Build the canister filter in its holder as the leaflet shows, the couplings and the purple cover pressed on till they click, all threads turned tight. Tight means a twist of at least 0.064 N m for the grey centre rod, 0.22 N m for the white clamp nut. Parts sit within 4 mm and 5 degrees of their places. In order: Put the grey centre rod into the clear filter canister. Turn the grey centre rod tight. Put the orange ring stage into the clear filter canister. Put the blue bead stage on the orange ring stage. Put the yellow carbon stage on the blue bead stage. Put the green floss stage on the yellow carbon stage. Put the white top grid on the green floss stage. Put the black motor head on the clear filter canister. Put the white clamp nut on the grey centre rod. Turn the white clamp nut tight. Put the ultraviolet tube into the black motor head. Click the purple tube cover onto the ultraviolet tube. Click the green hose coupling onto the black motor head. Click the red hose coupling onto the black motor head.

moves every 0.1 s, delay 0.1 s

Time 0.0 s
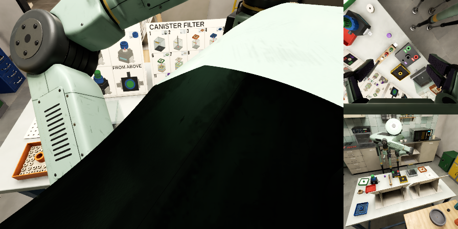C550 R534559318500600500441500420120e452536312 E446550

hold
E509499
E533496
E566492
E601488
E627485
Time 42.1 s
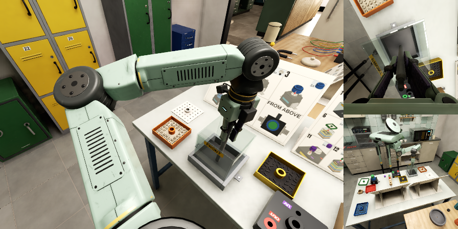C543 R543599329500600500595500530014e454555319 E500544

R500500500500541500500
R501500500500528500500e500499500
R501500500500520500500e498488495
R501500500500517500500
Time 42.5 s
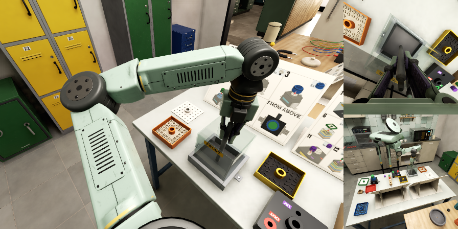C543 R543599329500600500595500468014e455555320 E500544

R500500500500517500500
R500500500500520500500
R500500499500532500500e500497499
R501500499500545500500
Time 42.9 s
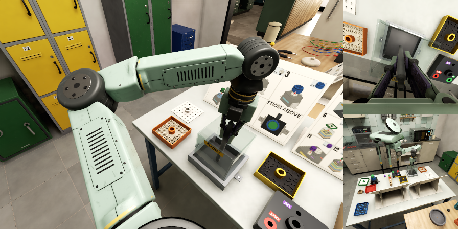C543 R543599329500600500585500448014e455556320 E500544

R501500499500553500500e499495498
R501500500500554500500
R501500500500555500500e500499500
R501500500500554500500e500502501
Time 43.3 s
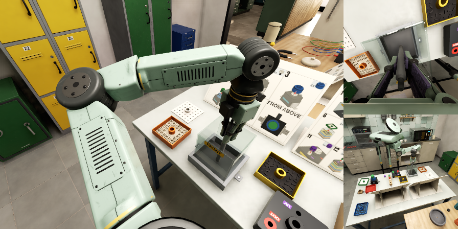C543 R543599329500600500533500405014e455555320 E500544

R501500500500554500500e499495498
R501500500500554500500e500500500
R501500499500554500500e500503501
R501500499500553500500e500500500
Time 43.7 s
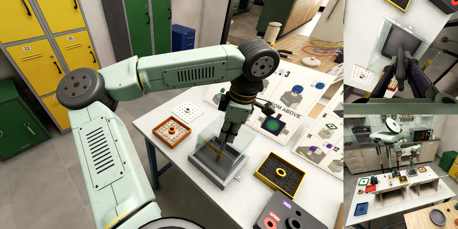C543 R543599329500600500457500410014e455555320 E500544

R501500499499555500500e500500500
R501500499499554500500e500499500
R500500499499555500500e500500500
R500500499500554500500e499496498
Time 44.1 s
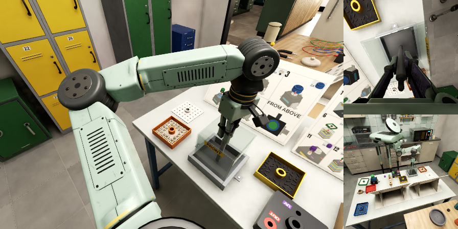C543 R543599329500600500406500465014e455555320 E500544

R500500499500555500500
R500500499500555500500e500500500
R500500499500555500500e500502501
R500500499500552500500e500498499
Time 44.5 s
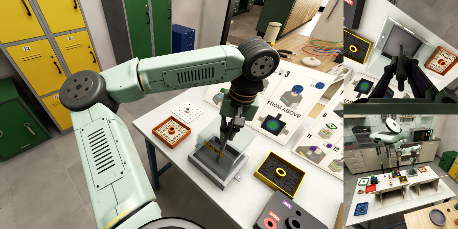C543 R543599329500600500408500540014e455556320 E500544

R500500499500544500500e500498499
R500500500500534500500
R500500500500519500500
R500500500500507500500
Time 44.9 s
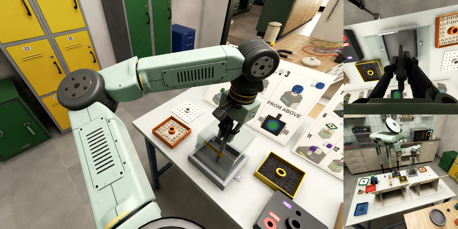C543 R543600329500600500453500588014e455557320 E500544

hold
R500500500500500500500
R500500500500500500510
hold
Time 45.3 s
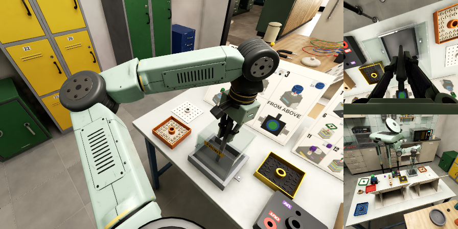C543 R543600329500600500455500589014e455557320 E500544

hold
hold
R500500500500498500500
R500500500500488500500
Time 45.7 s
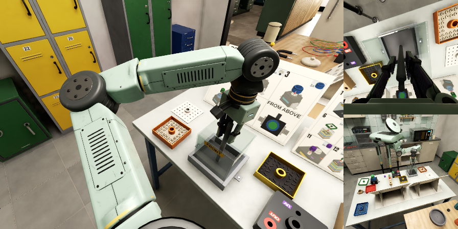C543 R543600329500600500455500589024e455557320 E500544

R500500500500476500500
R500499500500462500500e498481492
R500499500500451500500
R500500500500448500500
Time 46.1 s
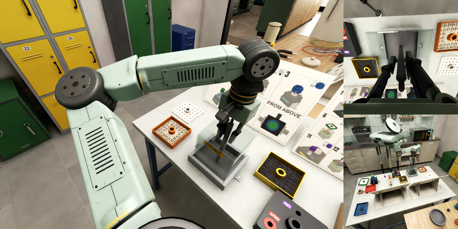C543 R543600329500600500429500571024e454553319 E500544

R500500500500447500500e499491496
R499500500500446500500
R500500500500446499500e499501500
R500500500500446499500e499499499
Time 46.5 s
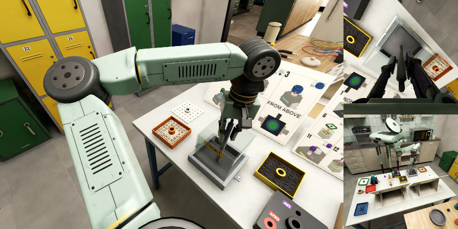C543 R543600329500600500400500503024e454546316 E500544

R500500500500446499500e500505502
R500500501500447500500e500498499
R500500500500446500500e501502501
R500500500500446500500e500496498
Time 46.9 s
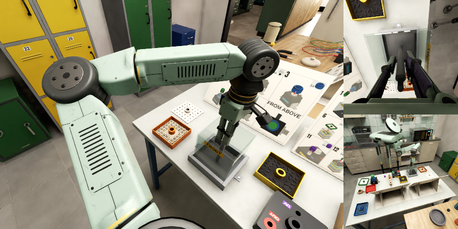C543 R543600329500600500433500426024e454547316 E500544

R500500500500446500500e500502501
R500500500500445500500e500500500
R500500500500445500500e500504502
R499500500500445500500e499499499
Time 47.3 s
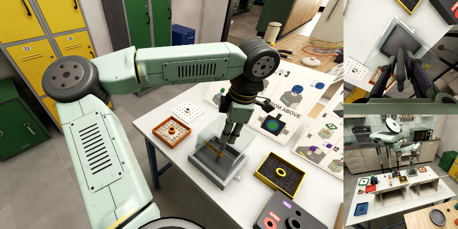C543 R543599329500600500493500400024e454547316 E500544

R500500500500446500500e499502501
R500500500500446500500e499498499
R500500500500446500500e500500500
R500500500500445500500e499497498
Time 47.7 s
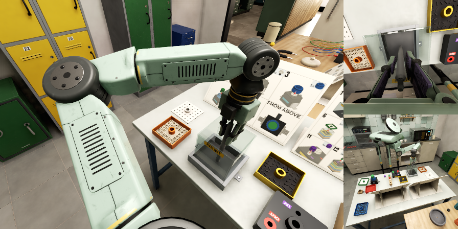C543 R543600329500600500565500424024e454547316 E500544

R500500500500446500500e500501500
R500500500500446500500e500498499
R500500499500446500500e500500500
R500500499500447500500e500498499
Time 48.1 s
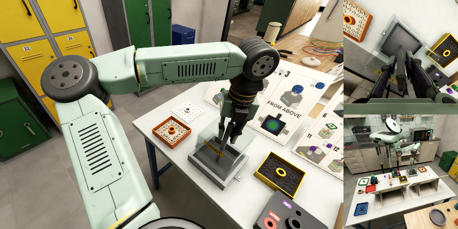C543 R543599329500600500600500491024e454546316 E500544

R500500500500446500500e500502501
R500500500500446500500e500504502
R500500500500447500500e500502501
R500500500500454500500
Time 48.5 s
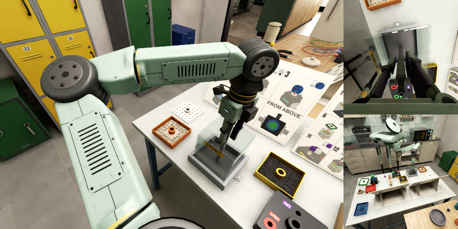C543 R543600329500600500579500562024e454547316 E500544

R500500500500466500500e500489495
R500500500500481500500
R500500500500493500500
hold
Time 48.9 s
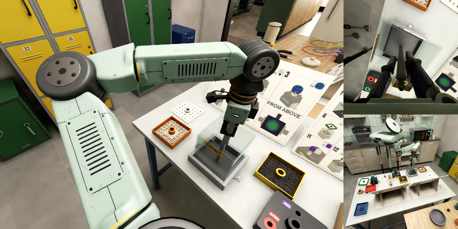C543 R543600329500600500539500592024e454544315 E500544

R500500500500500500486
hold
hold
hold
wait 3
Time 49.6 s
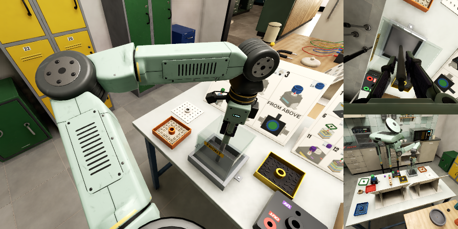C543 R543600329500600500538500593023e454544315 E500544

hold
hold
hold
hold
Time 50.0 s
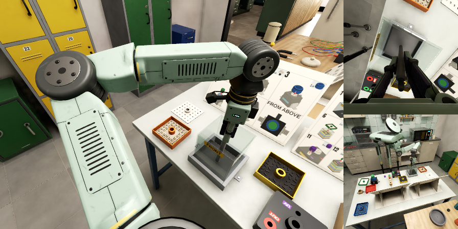C543 R543600329500600500538500593014e454544315 E500544

hold
R500500500500512500500
R500500500500525500500
R500500500500539500500
R500500500500548500500e501524511
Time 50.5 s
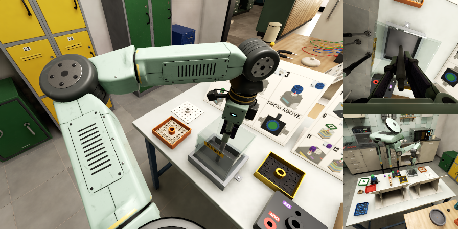C543 R543600329500600500558500582014e454546315 E500544

R500500500500553500500
R500500500500554500500
R500500500500555500500e501508503
R500500500500554500500
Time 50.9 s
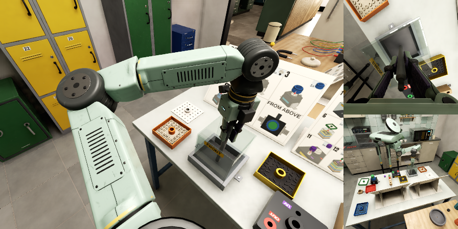C543 R543600329500600500599500510014e454555320 E500544

R500500500500554500500e500497499
R501500500500553500500e500499500
R500500500500554500500e499495498
R500500500500554500500e500503501
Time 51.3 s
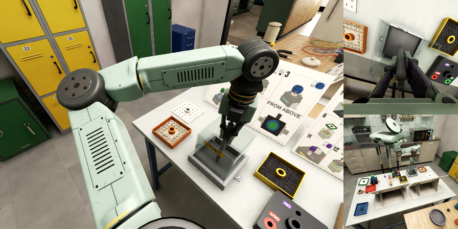C543 R543600329500600500579500439014e455555320 E500544

R500500500500555500500e500500500
R501500500500555500500e501501501
R501500500500555500500e500497499
R501500500500554500500e500499500
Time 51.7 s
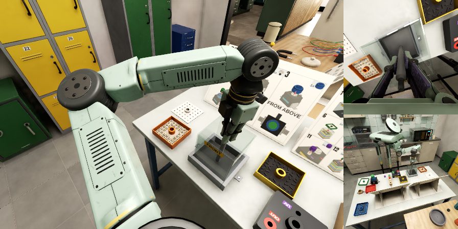C543 R543600329500600500523500403014e455556320 E500544

R500500500500554500500e501503501
R500500499500553500500e500500500
R501500499500554500500e500500500
R501500499500554500500e500497499
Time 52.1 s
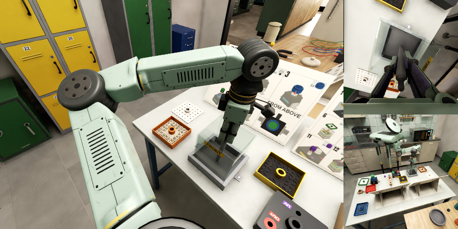C543 R543600329500600500449500414014e455556320 E500544

R500500500500555500500
R500500499500554500500e500500500
R500500499500554500500e501500500
R500500499500554500500e500494498
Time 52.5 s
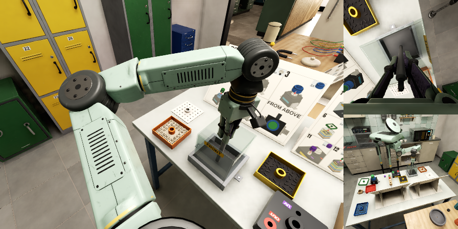C543 R543600329500600500403500474014e455556320 E500544

R500500500500554500500e501500500
R500500499500554500500e500495498
R500500500500554501500e501501501
R500500500500552501500
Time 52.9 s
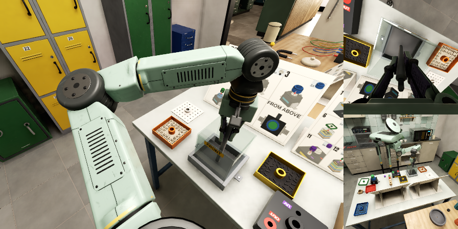C543 R543600329500600500412500548014e454555320 E500544

R500500500500545500500
R500500500500534500500
R500500500500520500500
hold
